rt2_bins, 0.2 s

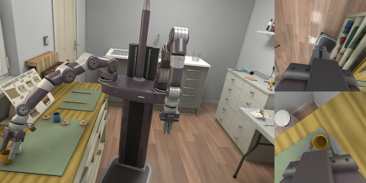R 650 -458 56, 49 -8 -87, -16 -99 0, 60. L 329 260 175, 0 0 -100, 26 -97 0, 13. Base. Camera 1254 266 739, -91 -19 -37, -24 97 10

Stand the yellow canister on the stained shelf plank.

0 128 128 127 128 128 128 92 128 128 128 128 128 128 219 128 128 128
